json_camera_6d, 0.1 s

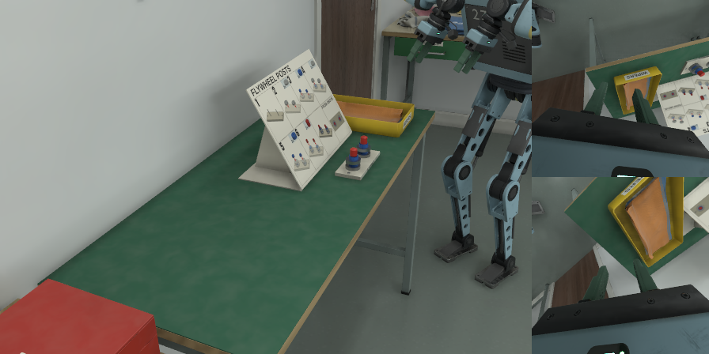R 502 -399 1891, -42 77 48, -71 5 -70, 45. L 618 -341 1769, -40 78 48, -71 5 -70, 45. Base. Camera 721, -4 -89 -46
{"right": {"position": [0.502, -0.399, 1.891], "rotation": [0.568, 0.634, -0.525, -0.710, 0.054, -0.702], "gripper": 0.045}, "left": {"position": [0.618, -0.341, 1.769], "rotation": [0.570, 0.622, -0.536, -0.715, 0.054, -0.697], "gripper": 0.045}, "base": [0.000, 0.000, 0.000]}

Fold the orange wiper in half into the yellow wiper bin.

{"done": true}
